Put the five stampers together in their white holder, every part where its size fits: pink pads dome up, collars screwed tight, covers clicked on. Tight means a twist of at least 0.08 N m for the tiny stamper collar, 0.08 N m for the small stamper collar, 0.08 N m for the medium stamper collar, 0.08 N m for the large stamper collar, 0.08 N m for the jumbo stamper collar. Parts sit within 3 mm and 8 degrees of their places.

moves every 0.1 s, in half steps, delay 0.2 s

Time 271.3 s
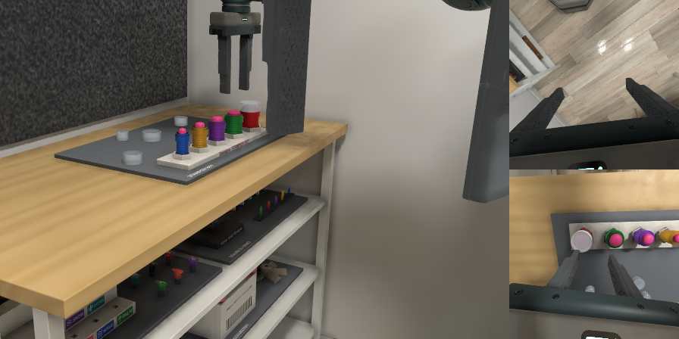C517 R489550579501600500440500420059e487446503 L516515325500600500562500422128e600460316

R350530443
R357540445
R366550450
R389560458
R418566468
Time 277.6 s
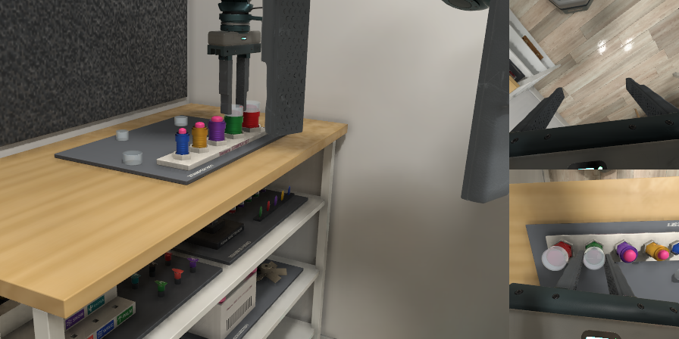C517 R489559565500600500440500420042e486447493 L516515325500600500562500422128e600460316

hold
hold
hold
R502498501
hold
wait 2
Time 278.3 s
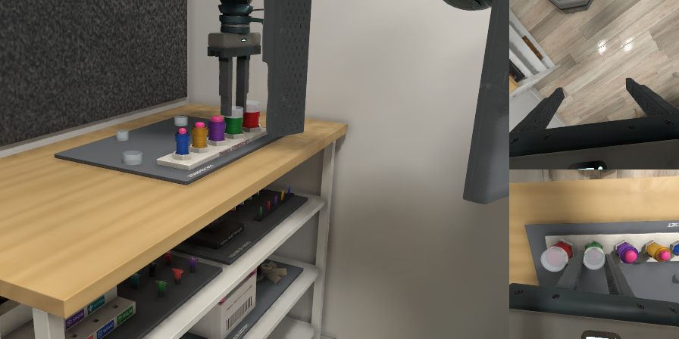C517 R489560565500600500440500420042e486448494 L516515325500600500562500422128e600460316

hold
hold
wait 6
R502498501500500500514
hold
R502496499
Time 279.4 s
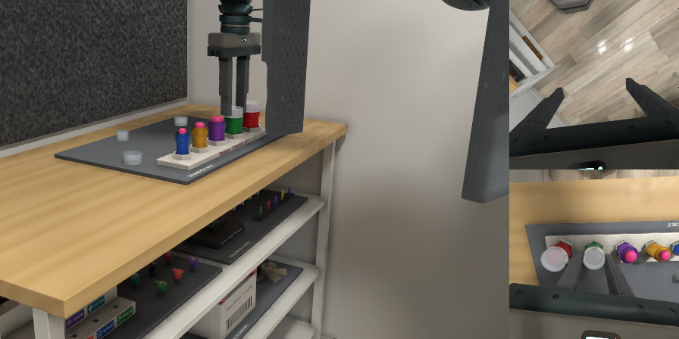C517 R489560565500600500440500420047e486448494 L516515325500600500562500422128e600460316

R502488499
R502474499
R502454499
R499436496
R480440476499498502500
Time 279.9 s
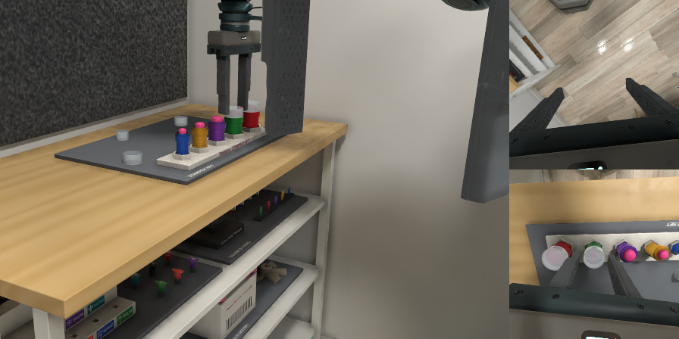C517 R489558565500600500440500420056e486447493 L516515325500600500562500422128e600460316

R453456450499496502500
R422478419
R399494396500494500500e507516396
R385506382500494500500e509526391
R380514377500492500497e509532397
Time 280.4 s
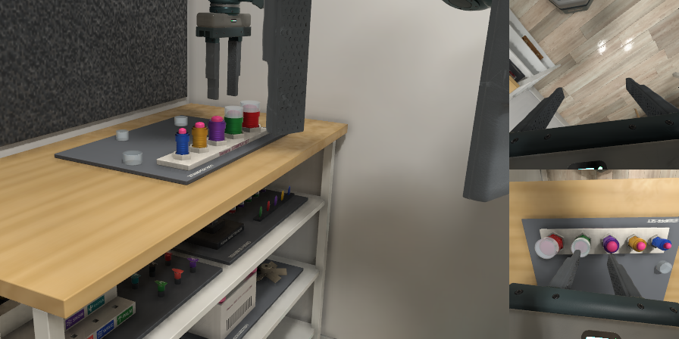C517 R481550557500600500442499419056e488443485 L516515325500600500562500422128e600460316

R380524375500494500497e509542405
R380530375500494500500e508546415
R385542380499494502500e505556427
R389550388499494502500e501564440
R411562406499494502500
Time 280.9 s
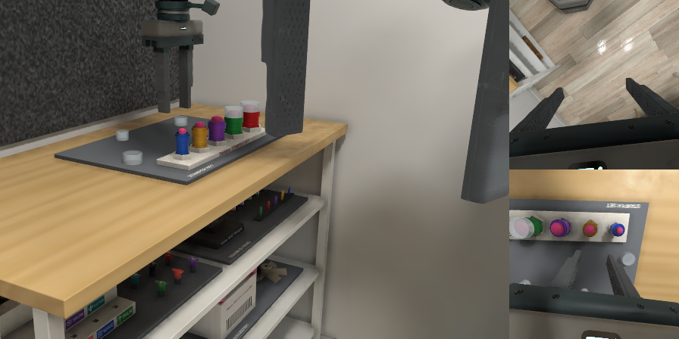C517 R458554534501600500445501416053e490449466 L516515325500600500562500422128e600460316

R432566428
R460560456
R479548478
R492528492
R501514498
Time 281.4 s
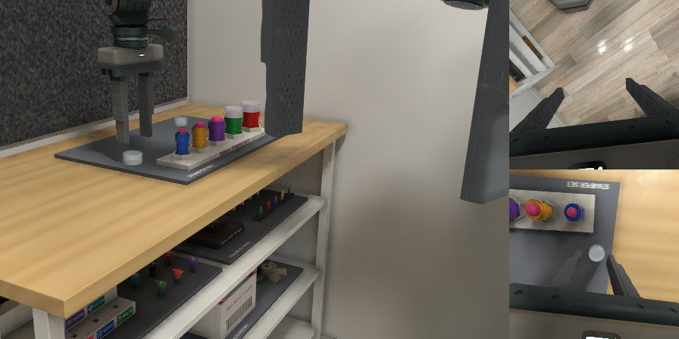C517 R443566519501600501448501415053e490461457 L516515325500600500562500422128e600460316

hold
hold
hold
R502504501
R502512501
R502522499
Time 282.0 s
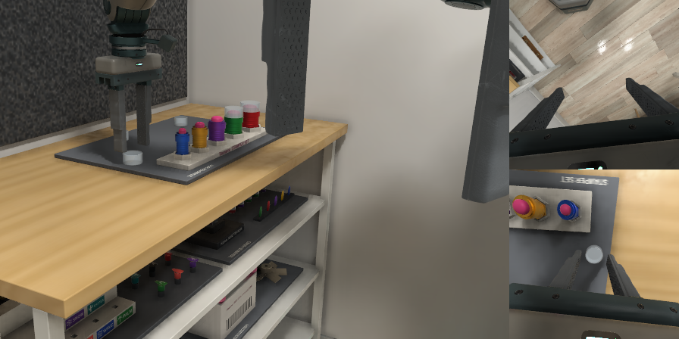C517 R442569518500600500448500415053e489464457 L516515325500600500562500422128e600460316

R502526499
R502526499
R502520501
R502512501
hold
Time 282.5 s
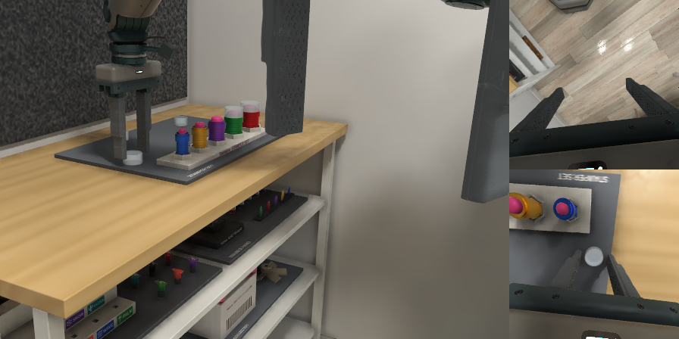C517 R442572518500600500448500415053e488467457 L516515325500600500562500422128e600460316

hold
R502498499499500502460
R502498499499500502460
R504498499500500500463
hold
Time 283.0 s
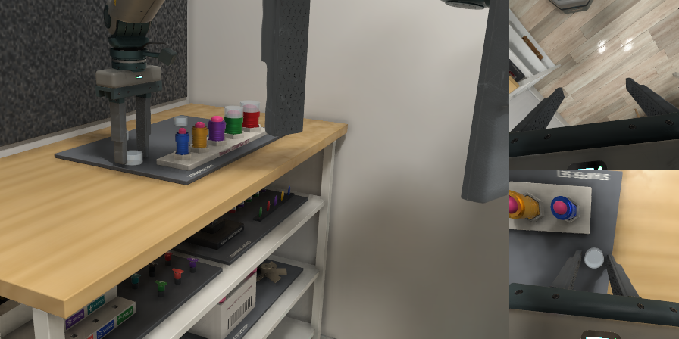C517 R442574518500600500448500415037e488468458 L516515325500600500562500422128e600460316

hold
R502498501
hold
hold
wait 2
R502486501
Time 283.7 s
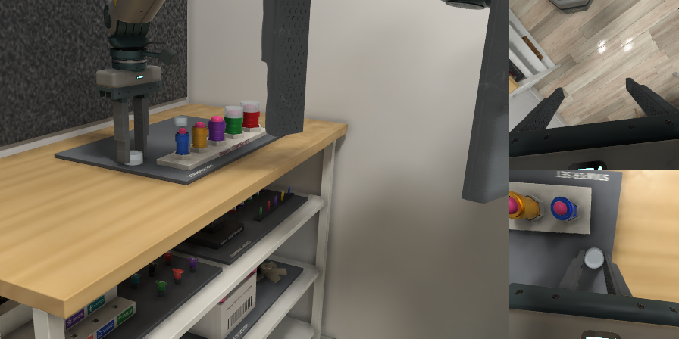C517 R442574518500600500448500415037e488468458 L516515325500600500562500422128e600460316

R504472501
R511444505
R522420512e511444499
R544400530
R566394549
R590404567
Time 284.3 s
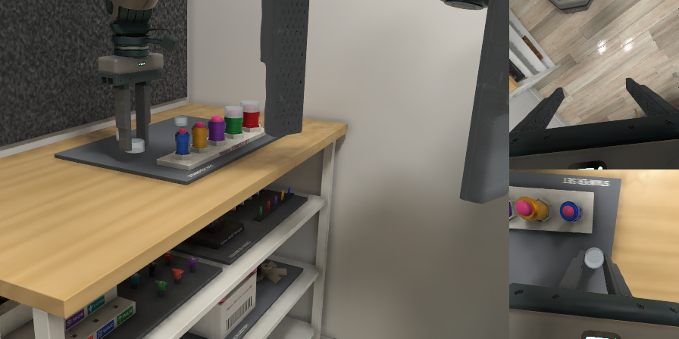C517 R444567519500600500448500415037e489464457 L516515325500600500562500422128e600460316

R605420580
R615444589e505440543
R620462592
R619484590
R612498584
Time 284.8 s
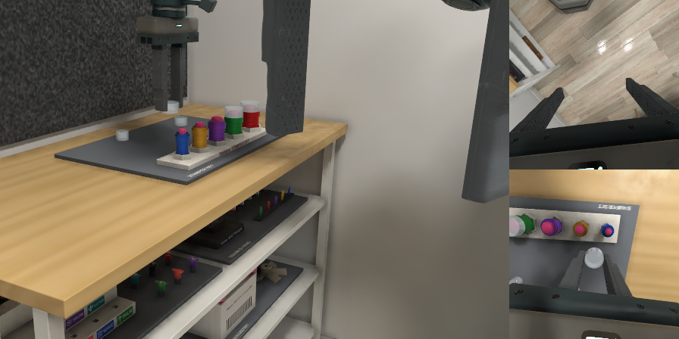C517 R461551533499600500448500415037e492448461 L516515325500600500562500422128e600460316

R593516568
R572526555
R547530533e488510536
R526528517
R512518507500500500500
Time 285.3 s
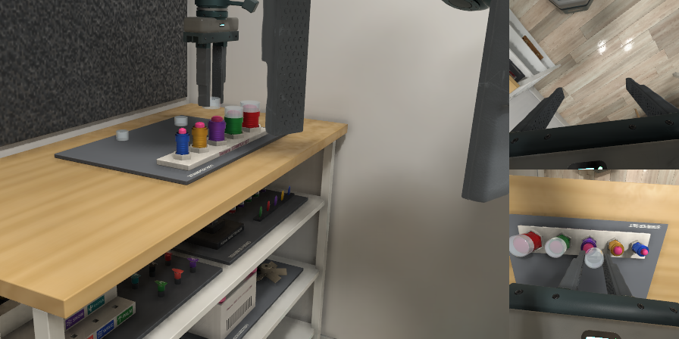C517 R479552547500600500448500415037e490443473 L516515325500600500562500422128e600460316

R506508502
hold
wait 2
R502500499
R502502499
R502506501
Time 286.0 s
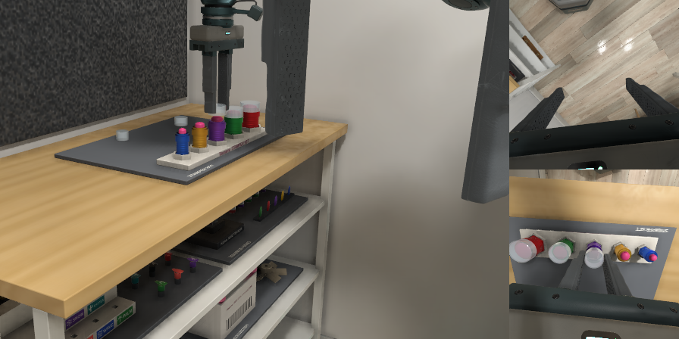C517 R481555549500600500448500415037e489444477 L516515325500600500562500422128e600460316

R502508501
R502510501
R504512501
R504512499
R504512501
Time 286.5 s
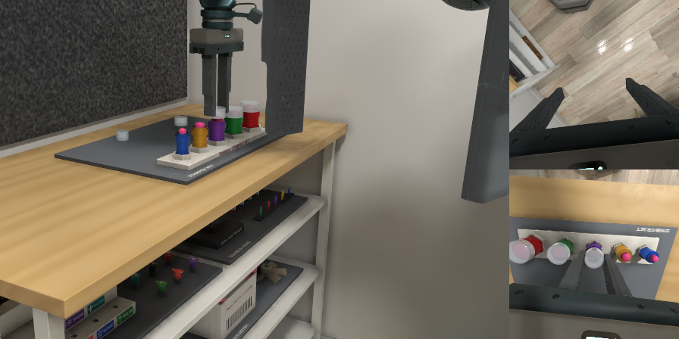C517 R481557548500600500448500415037e489445477 L516515325500600500562500422128e600460316

R502512499
R502512501
R502510499
hold
hold
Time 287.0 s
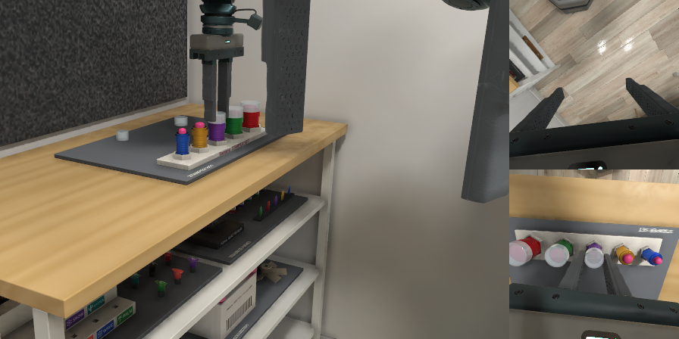C517 R481560549500600500448500415037e488447477 L516515325500600500562500422128e600460316

hold
R502498501
hold
hold
hold
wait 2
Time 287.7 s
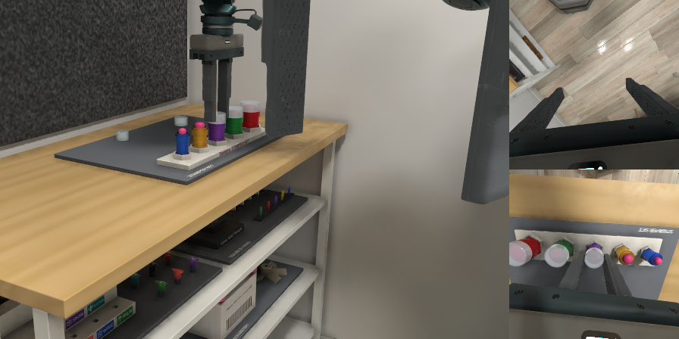C517 R481560549500600500448500415037e488447478 L516515325500600500562500422128e600460316

hold
hold
R502498501500500500514
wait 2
R502490499
R502482499
R502462499
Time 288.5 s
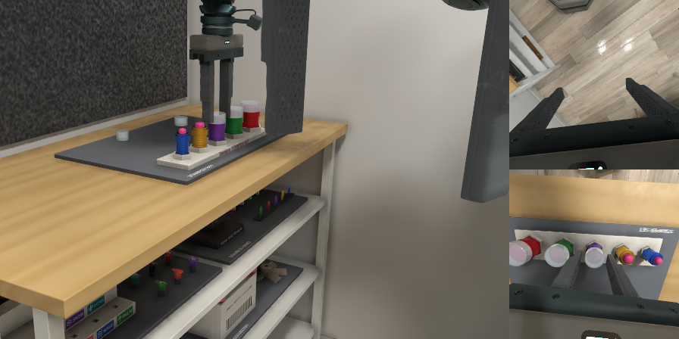C517 R481560549500600500448500415051e488447478 L516515325500600500562500422128e600460316

R504442499
R495438517
R483450541500502500500
R465470578
R450488611500506500500e480526592
